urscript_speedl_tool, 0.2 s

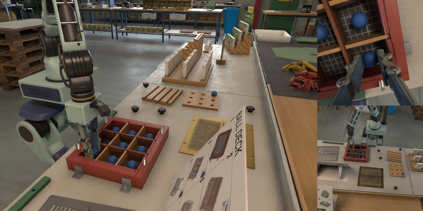R -211 449 560, 0 100 1, -32 0 -95, 28. Base. Camera 500, 0 46 89, 100 0 0

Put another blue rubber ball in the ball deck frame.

speedl(in_tool([0.000, -0.002, 0.050, 0.00, 0.00, 0.00]), a=5)
rq_move(213)
set_base([0.000, 0.000, 0.00])
